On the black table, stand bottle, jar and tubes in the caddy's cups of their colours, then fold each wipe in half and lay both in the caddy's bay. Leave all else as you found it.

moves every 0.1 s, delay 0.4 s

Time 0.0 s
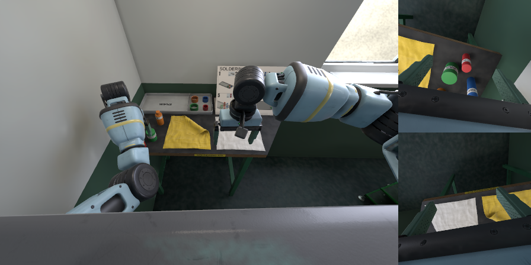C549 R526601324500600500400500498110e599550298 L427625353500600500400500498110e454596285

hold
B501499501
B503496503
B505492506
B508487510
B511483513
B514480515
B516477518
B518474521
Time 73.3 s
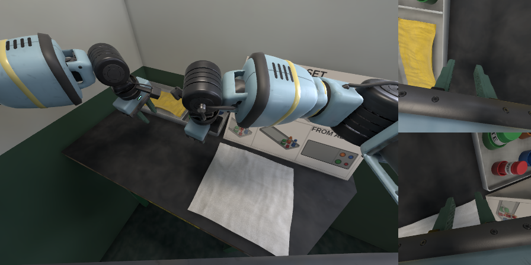C549 R506589318506596527547473584036e582544294 L458589340512596524451527417036e392529282

R545506464489505498500 L544505465493502502500
R544507464490504498500 L544506464492503502500
R544506464490504498500 L544505465493503502500
R544508464490505498500 L544507465493502503500e541502510
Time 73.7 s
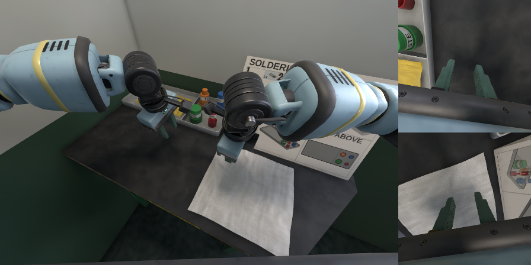C549 R525591302510599513552484584036e599542287 L477591325509599514448517417036e405527287

R539515467491504498500 L539515468494502502500e540505507
R532522473493503499500 L533523474495502502500
R519524484495502499500 L519525484497501501500
R507521494 L507521494
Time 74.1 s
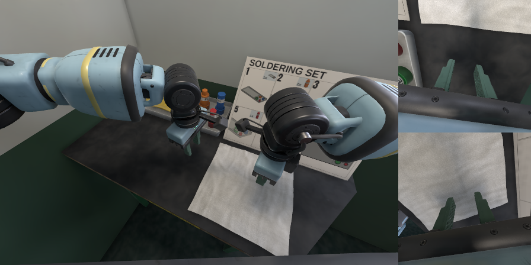C549 R544594286513599498557494582036e616545275 L496594309506600503444506417036e422528292

R501513498 L501513499
hold
R500500500 L500500500
hold
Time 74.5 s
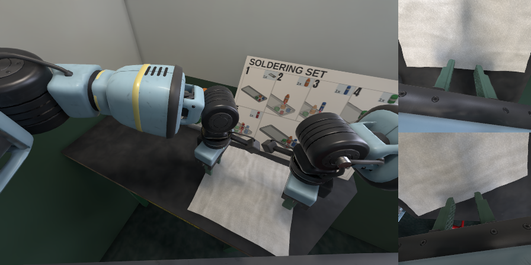C549 R556602277514598489560500580036e624549266 L508603300503600497442499418036e431533294

hold
hold
R499504500 L499504499
R497510498 L498510498
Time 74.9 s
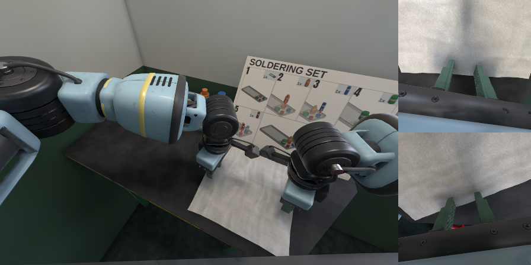C549 R556605276514598489560500580036e624550266 L508605300503600497442499418036e432534294

R497511497500501500500 L498512499
R499507498 L498508499
hold
R499505499 L498506500
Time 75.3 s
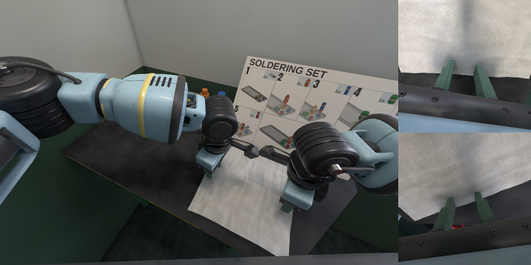C549 R556606276514598489560500580036e624551266 L508606299503600497442500418036e431535294

R498504499499500500492 L498504500498501501492
R498503499
R499503499499500500492 L499504499499500500492
L498503499499499500492
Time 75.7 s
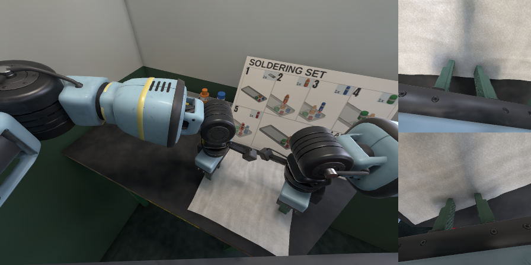C549 R555607276514598490561500579036e623552267 L508607300504600498442501418036e431535294

R500503500500500501492 L498503499499500501492
L499503499499500501492
R500502499499500500492 L499504499499500501492
L499503499499500500494
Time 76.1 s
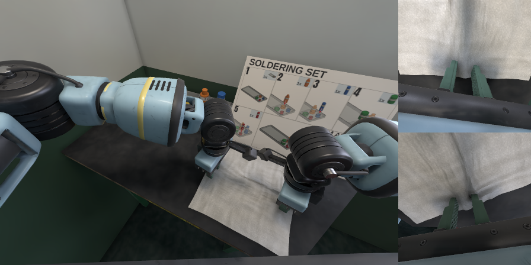C549 R555607276514598489561500579025e623551267 L508607300504600497442500419022e431535294

R500503499499499500496 L499503499499500500495
L499504499499500501497
R500503500500500500497 L499503499499500501497
hold
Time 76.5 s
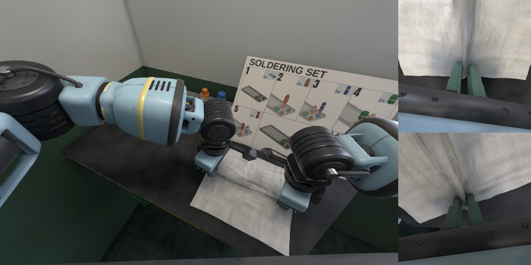C549 R555607276514598489561500579011e623551267 L508607300504600497442500419009e431535294

hold
L499504500500500500497
R500503500499500500497
hold
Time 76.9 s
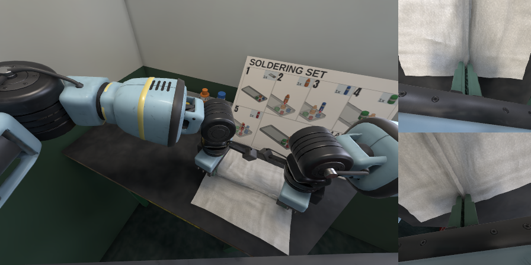C549 R555607276514598489561500579002e623552267 L508607299503600497441499419002e431535294

hold
R500492500500500500500 L499493500499499501500
R500479501 L499480500
R500464502 L500463501500499500500
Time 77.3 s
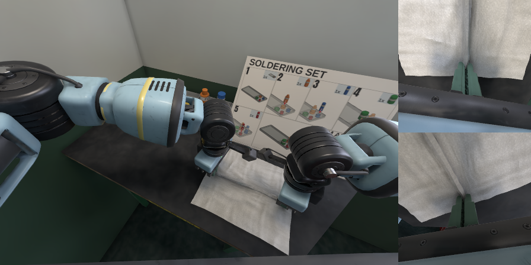C549 R555607276514598489561500579002e623552267 L508607299504600497441500419002e431535294

R497454504501499500500 L497453502501498500500
R489454510503498501500e489474513 L489453508502498500500e488470495
R479459519505497502500e482467518 L479458516504498500500
R469471527507496502500e476472523 L469471525505497500500
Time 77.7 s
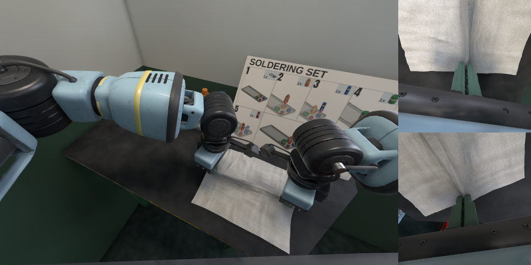C549 R555598276514598489561500579002e623548267 L507598299503600497442499418002e430531293

R462482532509496503500e468483526 L462482531507496500500
R459490535510495503500e466492526 L459489535508496501500
R459492536510495503500e467493523 L458492535508497501500
R458492536510495504500 L458492535508497500500
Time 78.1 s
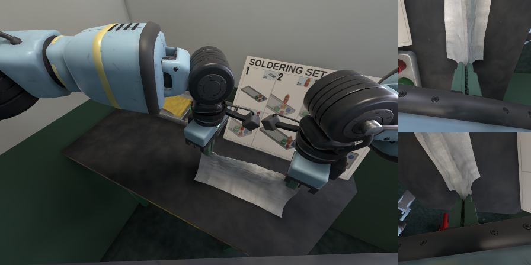C549 R546581284512599497557496582002e616536275 L499581306504600502445504416002e422521291

R458493536510495504500 L458493534508497500500
R458494536511495503500 L457494534509496501500
R458493535511495503500 L458493535509496501500
R458493535511495504500 L458492535508497500500
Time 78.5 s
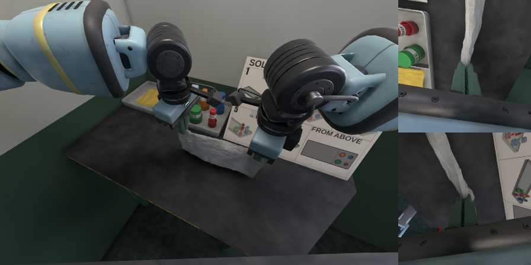C549 R528577299507599511552487584002e601533285 L481577321503599514450514415002e407519287

R458493536510495504500 L458492535508497500500
R458493536510495504500 L458492535509497500500
R458493536511495504500 L458493534509497500500e484500490
R458492536511495504500e467494505 L458492534508496500500
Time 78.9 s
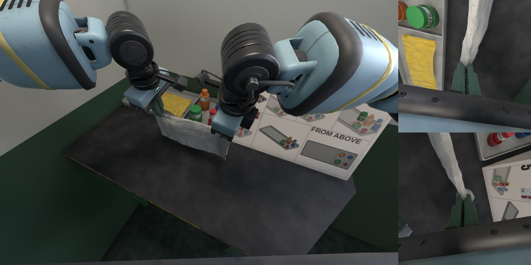C549 R510574314501596527547476585002e586531292 L462574336501596526454524415002e396520282

R459492536511495503500 L459492534508496501500
R461492538512495503500 L460493537509497500500
R465495542512496502500 L464495541511497499500
R474497548513496501500 L473497546512497498500
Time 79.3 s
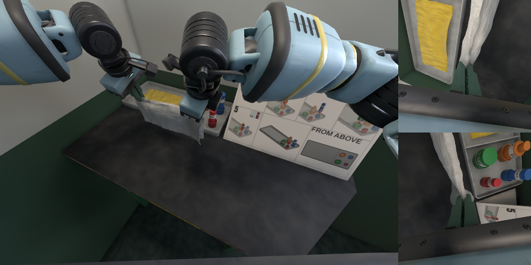C549 R492570329494591540542466584002e571529295 L444570351500593538458534416002e388521277

R483499553514496499500 L483499552513498497500e510510509
R496503555515498497500 L496502554514498496500e518510514
R506505555515499495500 L506504555515499495500e524514518
R514506555515499494500 L513507554515500494500e530518520
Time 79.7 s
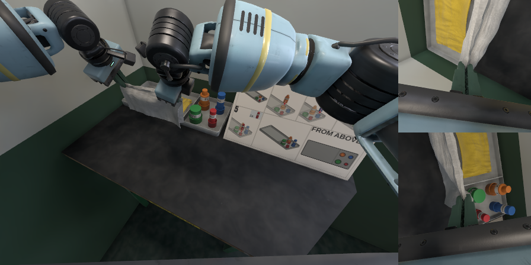C549 R476567348489583555537452580002e557529296 L429568369499586551463547420002e387525277

R518508554514499494500 L517509553514500494500e537521521
R518511549513500495500 L517510548513500494500e539523519
R515512541512500495500 L515511540512500495500e538520515
R509522523508500496500 L508521522508500497500
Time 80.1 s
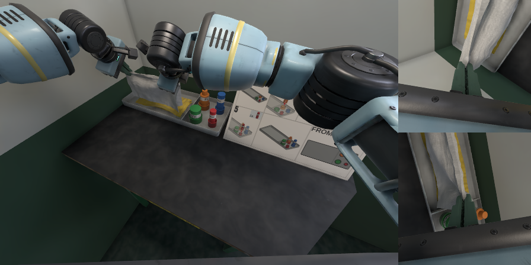C549 R477568371492570571532434568002e550532296 L429569392504574567468565431002e397530285

R503527505 L502526505
R498530493500500500500 L497529493499500499500
R495529487497500501500 L495528487496501499500
R494527483494500503500 L493526483494503499500
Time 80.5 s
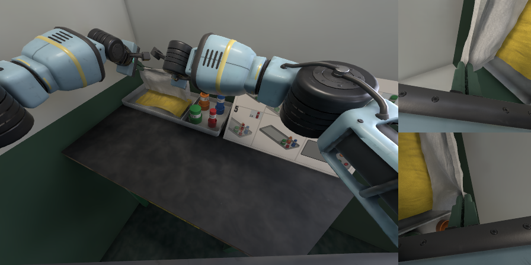C549 R482575387497559581527423557002e545538295 L434575408509562578473577442002e411539291

R493525481493500503500 L492524480492504499500
R491523480493500503500 L491523479491504500500
R491522479492500503500 L491521479490504500500
R491521479491500504500 L490521479489504500500
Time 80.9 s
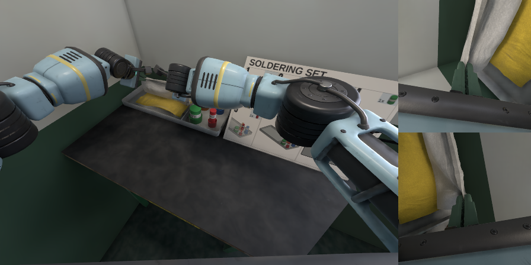C549 R480587382495562579528425560002e546543296 L432587404511565575472574439002e405544289

R491520480492500504500 L491520479490504499500
R492518482493500503500 L492518482492504499500e490502495
R493515485494500502500 L493515485493503500500
R497509491 L497507492
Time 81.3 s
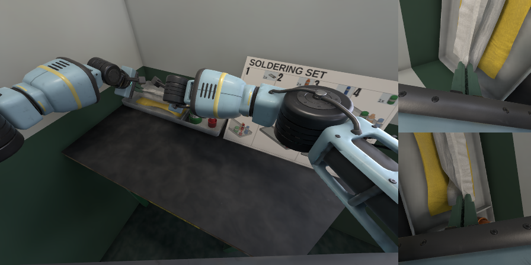C549 R476596374492570571532434568002e547547296 L428597395515575564468565431002e399547286

R499503497499500501500 L499503497498500500500
hold
hold
hold
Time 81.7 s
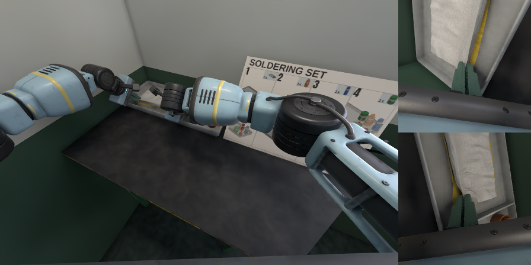C549 R473603367490575565534441573002e547550295 L426603389518581556466559427002e395548284

hold
R500499500500500500512 L500500500500500500512
hold
R500500500
hold
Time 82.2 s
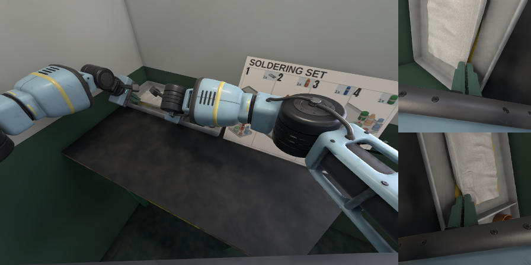C549 R473603367489575565534441573002e547550295 L425603388518581555466558426002e395548284

R501496497 L499495497
R502488490 L497487492
R501479485 L495477487
R500472482 L495470484
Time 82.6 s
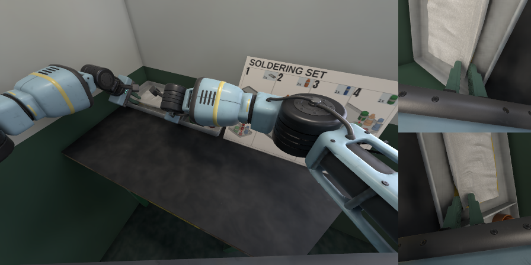C549 R473603367489575565534441573014e547550295 L425603388518581555466558426014e395548284

R499466480500500500522 L495465481500500500522
R498460476e508474501 L496459477
R499458473 L499457474
R502461471 L503460472e482477484
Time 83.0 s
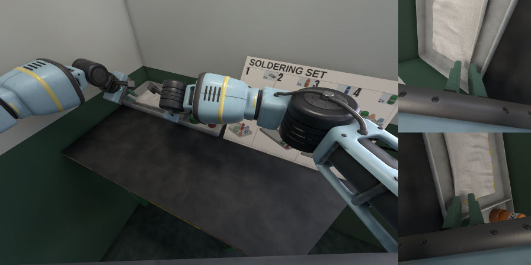C549 R474594362489575565534441573014e551546296 L423594383518581555466558426014e388543281

R505468475 L505468475
R505477482 L505477482
R502486490 L503487489
R501495496
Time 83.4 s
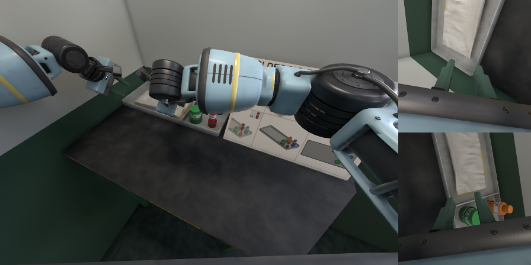C549 R474577350489575565534441573036e556535296 L423577372518581556466558426036e379534273

L500499500
hold
hold
hold
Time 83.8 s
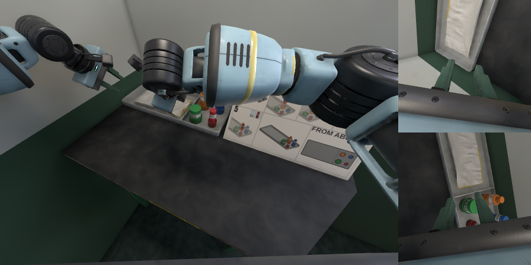C549 R475570345489575565534441573036e558531296 L424570367518581556466558426036e376531270

hold
hold
hold
hold
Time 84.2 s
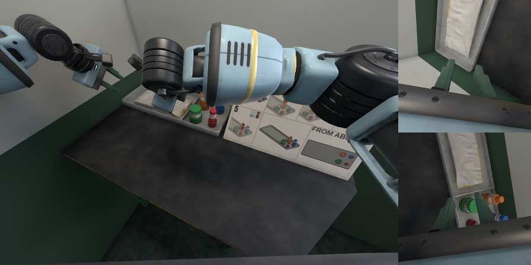C549 R475570345489575565534441573036e558531296 L424570367518581555466558426036e376531270

hold
hold
hold
hold
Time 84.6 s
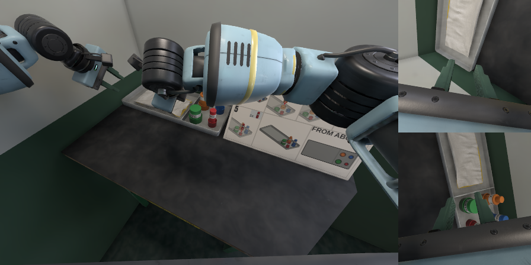C549 R475570345489575565534441573036e558531296 L424570367518581555466558426036e376531270

hold
hold
hold
hold
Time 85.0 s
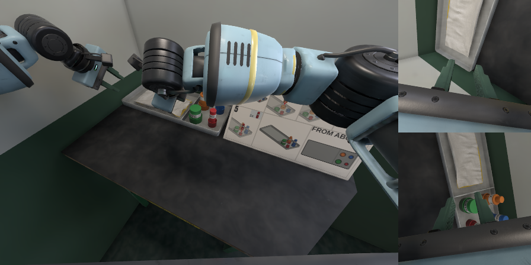C549 R475570345489575565534441573036e558531296 L424570367518581555466558426036e376531270

done
